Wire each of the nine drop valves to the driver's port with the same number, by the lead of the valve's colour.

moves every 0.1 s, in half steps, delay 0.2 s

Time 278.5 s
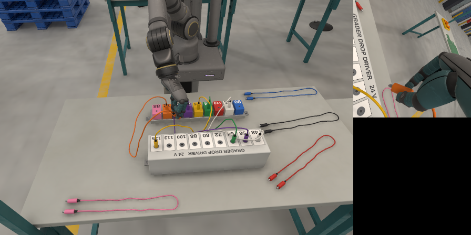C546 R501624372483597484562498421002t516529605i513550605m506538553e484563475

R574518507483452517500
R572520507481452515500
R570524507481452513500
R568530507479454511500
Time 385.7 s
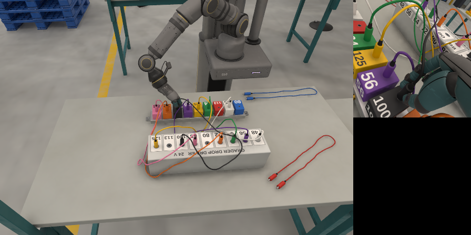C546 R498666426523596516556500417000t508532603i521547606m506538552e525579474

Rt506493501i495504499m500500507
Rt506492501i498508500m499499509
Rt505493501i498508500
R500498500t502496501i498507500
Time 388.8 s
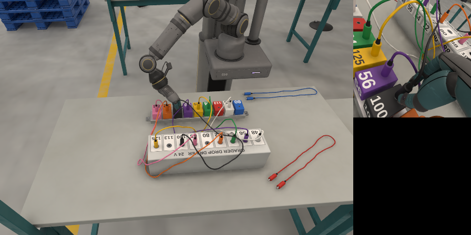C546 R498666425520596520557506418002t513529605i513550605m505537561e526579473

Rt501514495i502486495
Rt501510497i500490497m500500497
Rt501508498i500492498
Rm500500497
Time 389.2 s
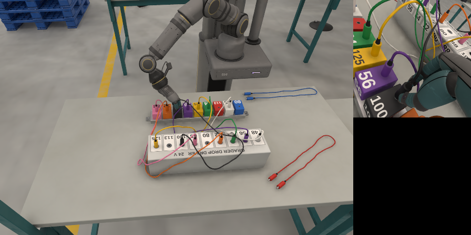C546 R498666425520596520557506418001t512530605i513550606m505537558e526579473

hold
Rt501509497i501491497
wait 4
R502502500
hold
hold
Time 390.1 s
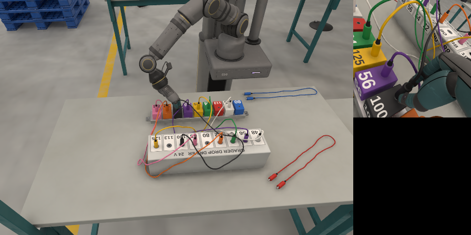C546 R498666425520596520557506418002t512529605i513550606m505537555e526579473

Rt501511497i502489497m500501499
Rt501513496i502488496
Rt501514495i502487495m500501498
R500502500t502515495i503485494
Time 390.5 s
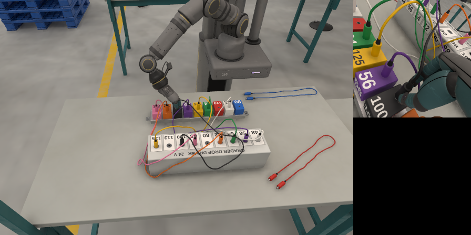C546 R498666425520596520557506418002t512529605i513550606m505538554e526579473

Rt502516494m500500499
Rt502511496i502489496m500500501
Rt500502499i499498499m500499506
Rt500495500i499504500m500500507
Rt500494500i499505500m500499507
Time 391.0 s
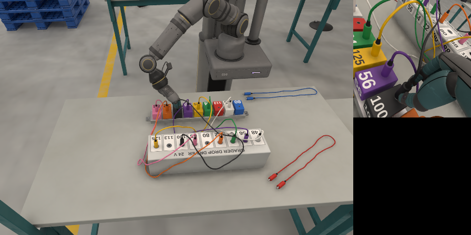C546 R498666425520596520557506418002t513530605i514550606m505538553e526579473

hold
Ri499503499m500499503
Rt500499500i499502499
hold
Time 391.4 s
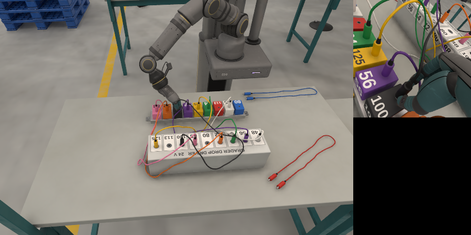C546 R498667425520596520557506418009t512524605i513554606m505537561e526579473

R502498500
R504496502t500501500
hold
R504498500
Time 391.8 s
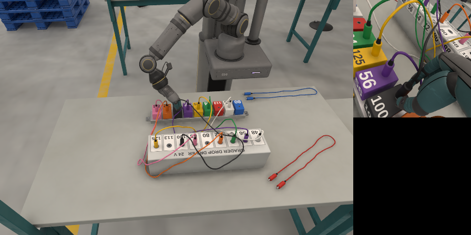C546 R498666425520596520557506418010t512524605i513555605m505536562e526579473

Ri500499501
hold
Rt500505500i500497500
Ri501494500
Rt500505500i501494500
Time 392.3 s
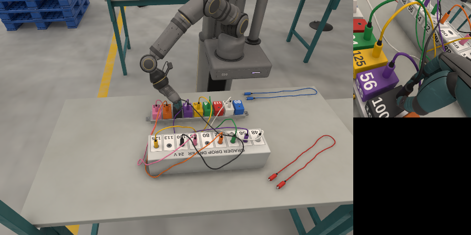C546 R499666426520596520557506418008t513525605i513554606m505536562e527578473

Rt500501500i501495500
Rt501505499i501495499
Rt501512496i502489496m500500498
Rt502518494i503484494m500500497
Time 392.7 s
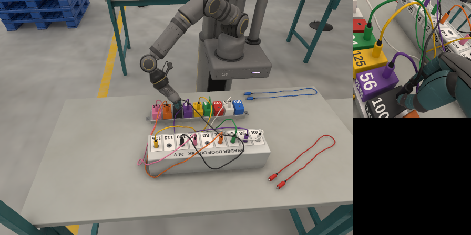C546 R499666425520596520557506418004t513527605i513551606m505536562e527578473

Ri502484494
Rm500500497
Rm500500497
hold
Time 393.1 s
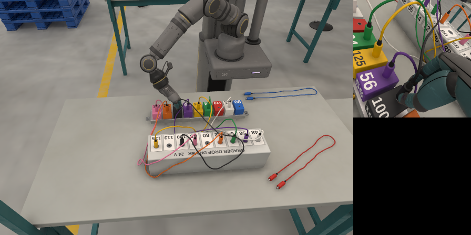C546 R499666426520596520557506418002t513529605i513550606m505536560e527578473

Rm500500497
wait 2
Rt501515495i502486495
Rt501507497i501493497m500500502
Rt500498499i500502499m500500504
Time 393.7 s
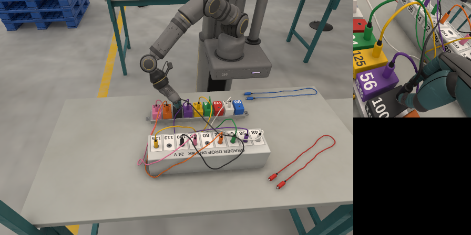C546 R499666426520596520557506418002t513529605i513550606m506537556e527578473

Rt500495500i500504500
Ri499505500
Rt500496500m500500502
R502498500t501499500i500502500
R502496502m500500502
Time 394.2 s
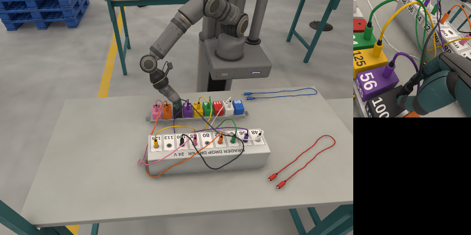C546 R499666426520596520557506418008t512525604i513554605m506537559e527578473

R504494502
Rm500500502
Ri500499500
hold
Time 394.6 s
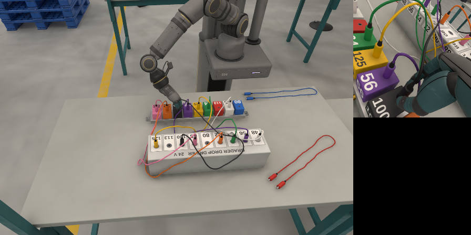C546 R499666426520596520557506418009t513524604i513555605m506537561e527578473

Rt500502500i500497500
Rt499505500i500495500
Ri500495500
Rt500504500i501495500
hold
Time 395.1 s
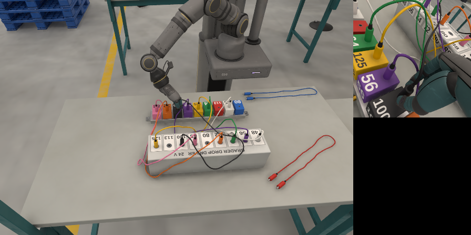C546 R499665426520596520557506418006t513526604i513552605m506537563e527577473

Rt501509498i502490497m500500498
Rt501515495i502484494m500500497
Rt501517494i502483493
Rm500500497
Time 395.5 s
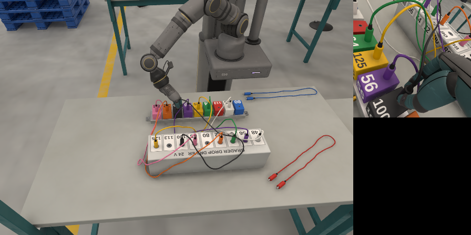C546 R499665426520596520557506418003t513528605i514550606m506537562e527577473

Rm500500497
Ri503484494
Rm500500497
hold
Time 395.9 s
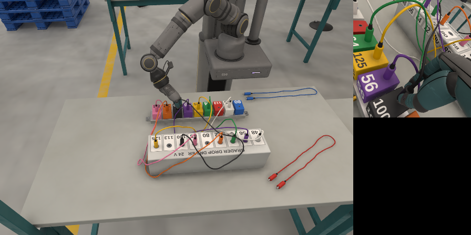C546 R499665426520596520557506418002t513529605i513549606m506537557e527577473

hold
R500500500t502523490i504477489m500500498
R498500502t504528487i506471485m500500498
R498500504t504529486i506471484m500500498
R498500506m500501498
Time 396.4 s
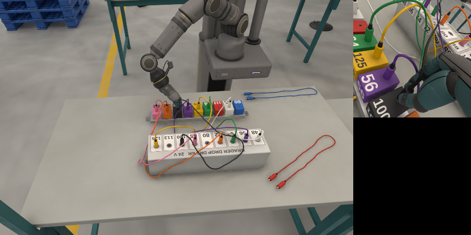C546 R499665426520596520557506418001t513530604i514549606m506537555e527578473

R498502506
R498506504
R498508502
R498512502
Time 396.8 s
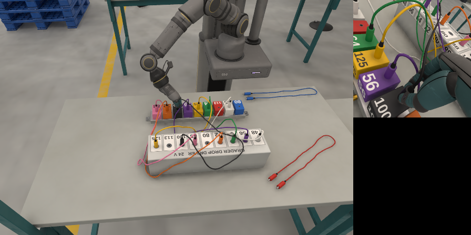C546 R499665426520596520557505418002t512530604i513549606m506538553e527577473

R500514502
R500516502
R500518502
R498518502
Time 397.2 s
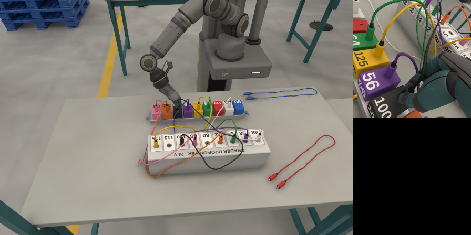C546 R499666426520596520557505418001t512530604i513549605m506538553e526578473

R498520502
R498518502
hold
hold
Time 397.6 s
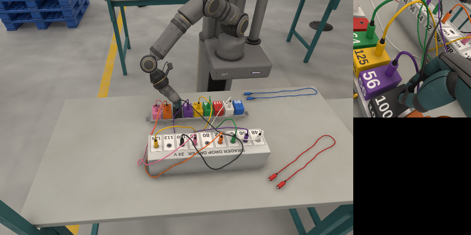C546 R499667427520596520557505418002t513529604i513549605m506538553e526579473

hold
R500506500t503526488i505474487m500500501
R500500500t501514494i502487494m499500503
Rt500499499i500502499m500498506
R500498500t500494500i499507500m500497506
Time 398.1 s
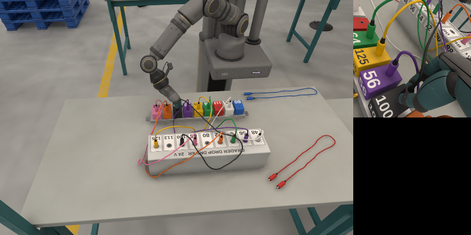C546 R499667427520596519557505418002t513529604i513549605m506538553e526579473

R500482498t500493500i499508500m500499506
R505460492t500495501
R525428488500500504500t500496500i500506500m500501503
R551406484499502508500i500502500
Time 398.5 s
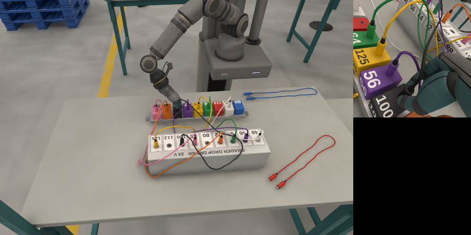C546 R499667427520596520557505418008t513525604i513554605m506535560e526578473

R585404482499502514500
R611414484497502520500
R630434481496500524500
R640450478496500524500
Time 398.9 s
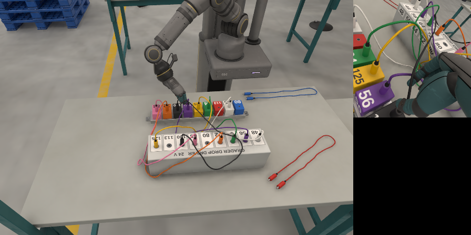C546 R506653424515597520556508417014t512521604i513558605m506536563e537566478

R642462470494500526500
R643472460494500526500
R640478450492498526500
R638484441490498525500
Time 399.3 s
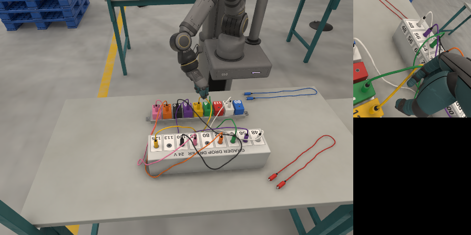C546 R527645420502599517554513417014t512521604i513558605m506536563e552556487

R635488435486496525500
R633492429484496525500
R632494425482496527500
R628498419480494527500
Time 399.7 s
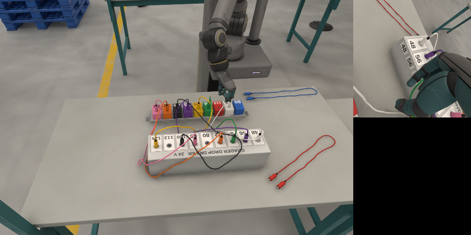C546 R548643411488599512553517417014t512521604i513558605m506536563e560554490

R626502417478494527500
R622508412474492526500
R617516408472492526500
R611524403470492526500
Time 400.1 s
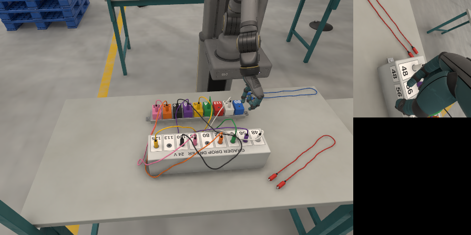C546 R567643399473596502553516417014t512521604i513558605m506536563e566555485

R601538399468492526500
R587550396466492526500
R568568392462492527500
R548582393462494527500
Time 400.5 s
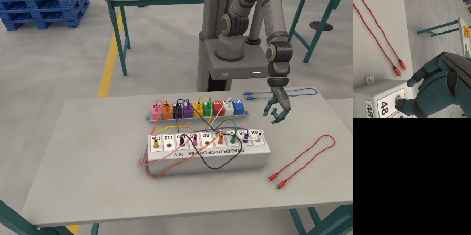C546 R583647383460591487554511417014t512521604i513558605m506536563e579562476

R531598398460494529500
R520604409460494527500
R513600431466494522500
R507584454477496514500
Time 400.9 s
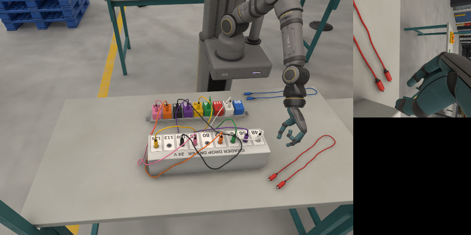C546 R591659366449580469555504417014t512521604i513558605m506536563e598580467

R500556474
hold
R494512496496500502500
hold
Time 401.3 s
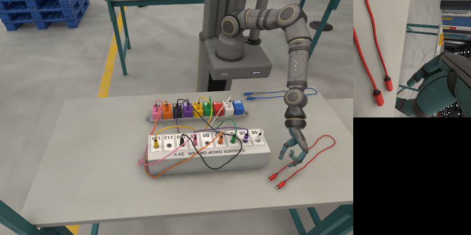C546 R593671359444572459557498418014t512521604i513558605m506536563e607594465

hold
hold
R486514493t500503500i500499500
R477528486t500502500
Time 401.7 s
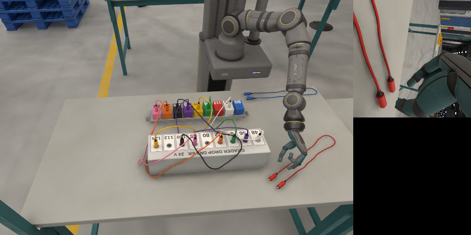C546 R592672358443571458557497418014t512521604i513558605m506536563e608596465

R469542480500500502500t501507499i501494499m500500499
R465546478t500502500i500497500m499500500
R467548480t500505499i500496499m500500499
R469546480t500499501i500501501m500500501
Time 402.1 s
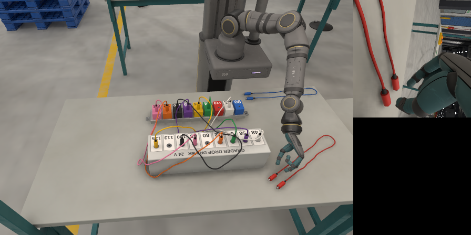C546 R589676356443570458557498418009t513525604i513555605m506536562e606601462

R477540486t500502500i500498500m500501500
R486532493t501508498i501492498m500500498
R492520497t500499500i500500501m499500500
Rm500500501
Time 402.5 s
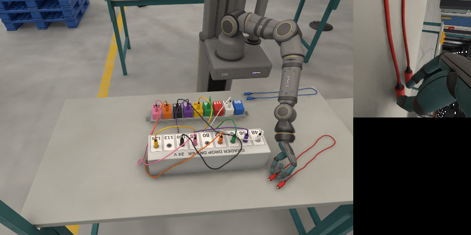C546 R585683354442570458557498418007t513526604i513554605m505536562e604606459

Rt501495501
Rt501496501i500504500
Rt501503501i500496501
R498508500i500496500
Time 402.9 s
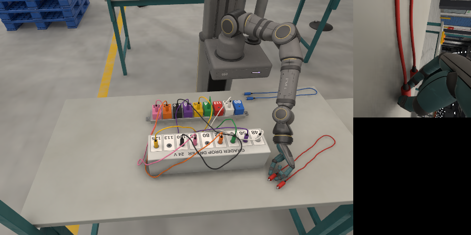C546 R585684354443570457558497418006t512526604i513552605m505537562e604607458

Rt501505500
Ri501495499
Rt502510496i502489496m500500498
Rt503516494i503482493m500500497
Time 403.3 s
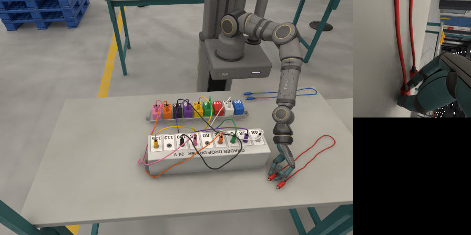C546 R585684353443570457558497418005t511527605i513551606m505537563e604608459

Rt503518493i504481492
Rm500500497
Rt502516494i503481492m500500497
Rt503516494
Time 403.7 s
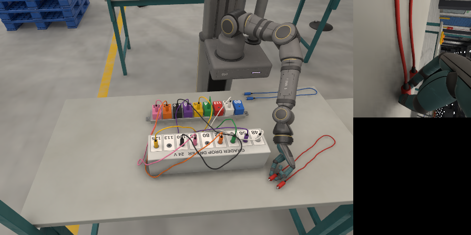C546 R585684353443570457558497418002t512529604i516550606m505537560e604607459

R498516504m500500497
R498510504
R498498504
R498484504m500500498
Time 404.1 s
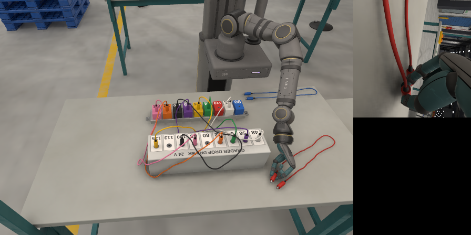C546 R585683353443569456557496418000t509530603i519548605m505537557e604607459

R498468504
R498452502
R498450502t506510497i495489495m500501498
Rt506505499i494493497
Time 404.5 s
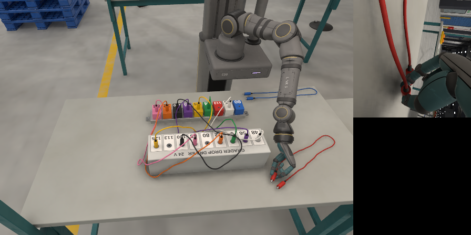C546 R585681353442570458557498418000t508531603i521547605m505537554e604603459

R498482500
hold
Rt502509498
hold
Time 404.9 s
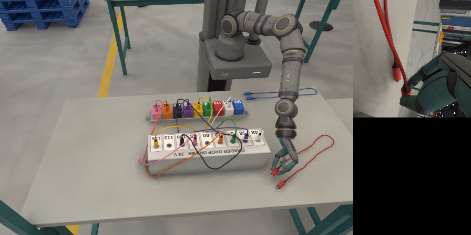C546 R585676354442570458557498418004t511527604i513549605m505538553e603599459

Rt499509497
hold
hold
R498498500
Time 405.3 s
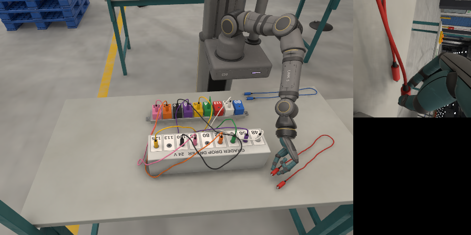C546 R585675353442570458557498418004t510527604i513549605m505538553e603599459

hold
hold
R496472500
R496442502502502496500
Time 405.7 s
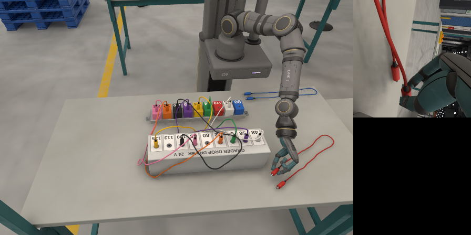C546 R585675353442570458557498418004t509527604i513549605m505538553e603599459

R496404506509502489500
R493376510513500481500
R493358516518500477500t500510498i502490497
R493346520518498473500t499511497i502488496
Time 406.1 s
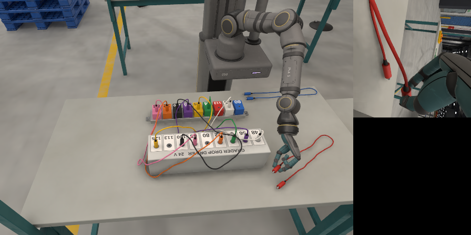C546 R584667354444572460557498418004t509527604i513549605m505538553e597588460

R492342528520498473500t500513496i503487495e385396538
R489344537520498473500t501515495i502485494e397412547
R486356557520498473500t503516494i502484493
R480374579520498473500t505517494i502484493
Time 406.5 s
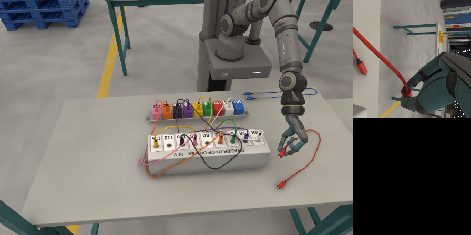C546 R583645357455583467556498417002t506528604i515547605m505538553e579571465

R475404605522500471500i503483492
R471434624522500471500i502484493
R467464636522500471500t511514496
R460482642522500471500
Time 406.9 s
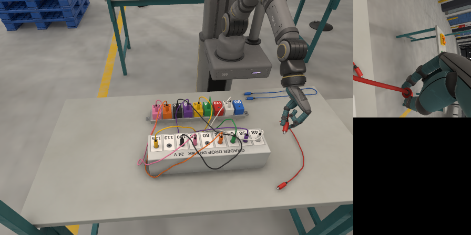C546 R581628367465590474557498418000t503532602i519545605m505538553e570562473

R450494641522500473500
R438498638522500473500
R427502631522500471500
R417502627522500471500t509516495
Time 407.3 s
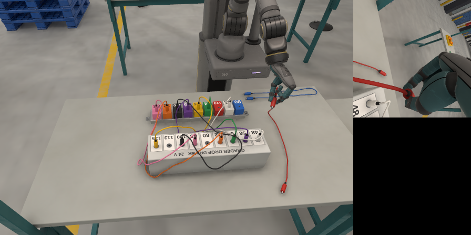C546 R575623391481597486556499417000t503530603i514546605m505538553e564552494

R409508620522500469500
R406518614522500471500
R408540606522502471500
R415564596522502471500
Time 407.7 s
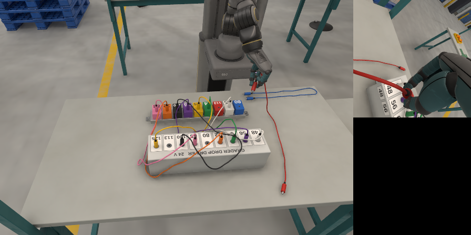C546 R563624411495600496557500418000t503529603i514546605m505538553e564550505

R428594579522502471500
R444616560520500471500
R457634543520500471500t507516495
R468638530520502473500
